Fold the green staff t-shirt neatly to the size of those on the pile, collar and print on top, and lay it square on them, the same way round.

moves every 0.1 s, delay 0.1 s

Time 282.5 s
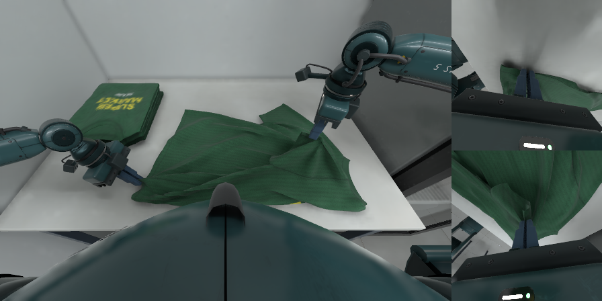C552 R559584328500600500547500588002e619528282 L436615309541591496510499600004e368542255 E500552

L500500500499500494540
L499500500499500498539
hold
L498500500500500500500
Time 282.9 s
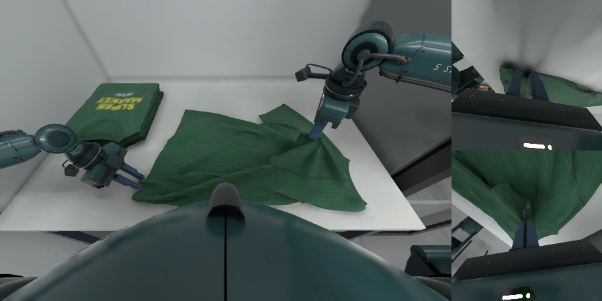C552 R559584328500600500547500588002e619528282 L436616309550587496508500600025e368542253 E500552

hold
L499500500
hold
hold
L503499501500499505480
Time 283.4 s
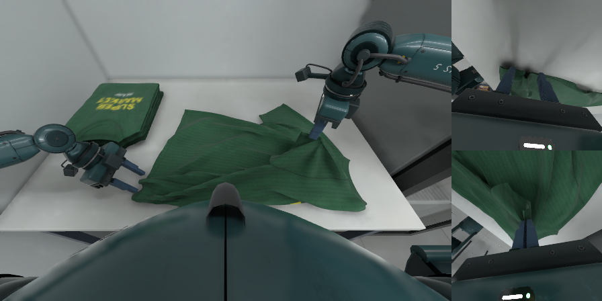C552 R559584328500600500547500588002e619528282 L435616309550587496508500600046e367542253 E500552

L507497502500497510500
L508496502501496511500
L506497501501497511500
L504498501500497512500
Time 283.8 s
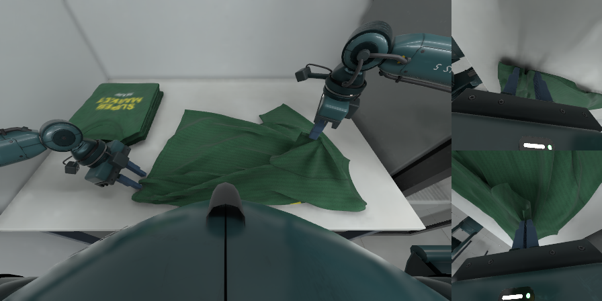C552 R559584328500600500547500588002e619528282 L437615309540592498505500600026e368542256 E500552

L503498501500496512500
L502499501500496511500
L500500501500497510500
L500500500500498507500
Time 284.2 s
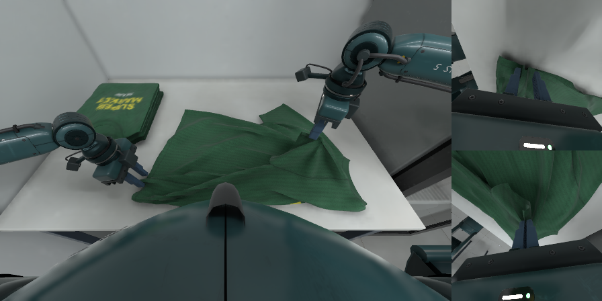C552 R559584328500600500547500588002e619528282 L438614310523597500499500600026e370543262 E500552

hold
hold
L500500500500500499494
hold
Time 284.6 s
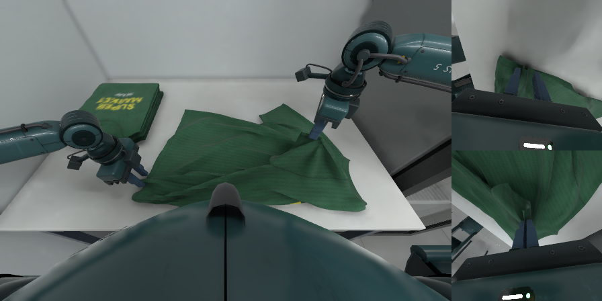C552 R559584328500600500547500588002e619528282 L438614310517599500498500600026e371544264 E500552

hold
hold
L500500500500500500492
hold
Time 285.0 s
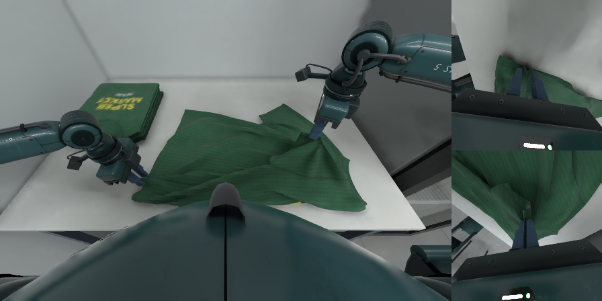C552 R559584328500600500547500588002e619528282 L438614310518598500497500600020e371544264 E500552

L500500500500500500494
L500500500500500500494
hold
hold
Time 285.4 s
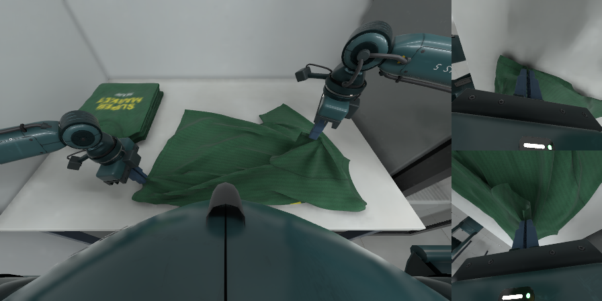C552 R559584328500600500547500588002e619528282 L438614310518598500497500600004e371544264 E500552

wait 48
L499494500
L498488500
L499485500
L499486499
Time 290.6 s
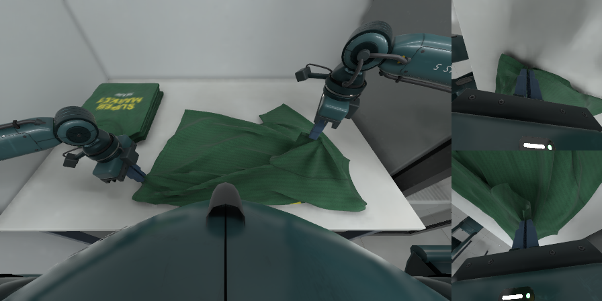C552 R559584328500600500547500588002e619528282 L438611310518598501497500600004e371543263 E500552

L498486500
L498485500
L499485500e499492499
L499487500
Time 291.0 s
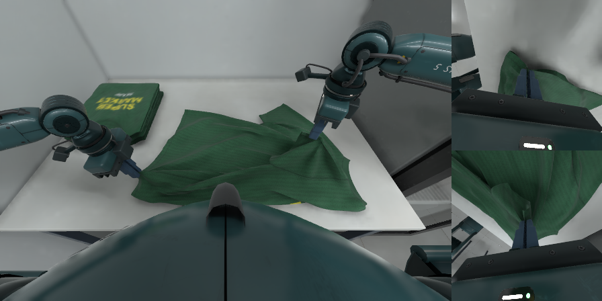C552 R559584328500600500547500588002e619528282 L437604310518598501497500600004e370541262 E500552

L499492500
hold
hold
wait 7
L500499500500501500504
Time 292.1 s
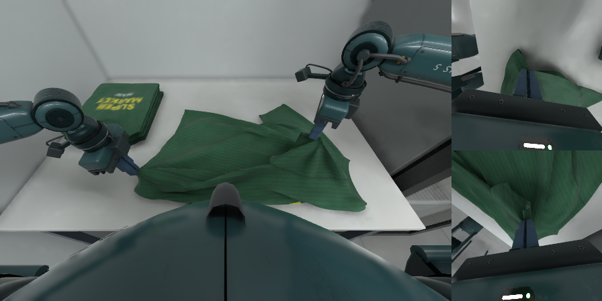C552 R559584328500600500547500588002e619528282 L437602310518598500497500600004e370539261 E500552

hold
hold
hold
hold
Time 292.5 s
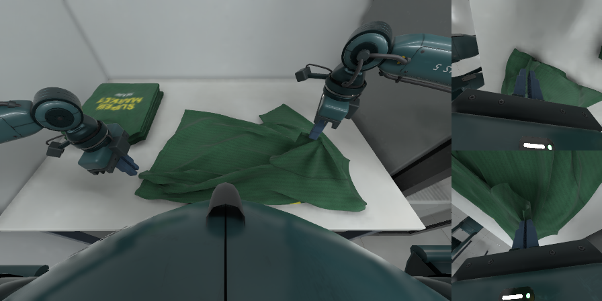C552 R559584328500600500547500588002e619528282 L437601310518598500498500600006e370539262 E500552

hold
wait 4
L499502501500500498540
L498505502500500495540
L496508504500500491539
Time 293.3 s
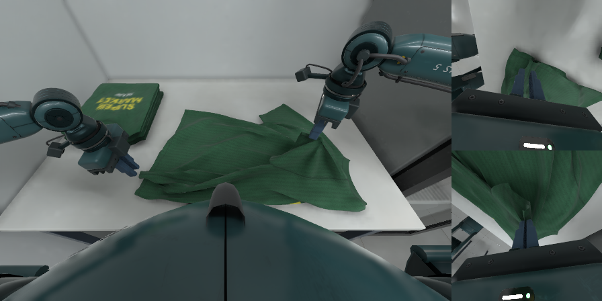C552 R559584328500600500547500588002e619528282 L437602310520598500498500600016e370539261 E500552

L496510505500501488500
L495511506500501485500
L494513506500501483500
L492513507500501482500
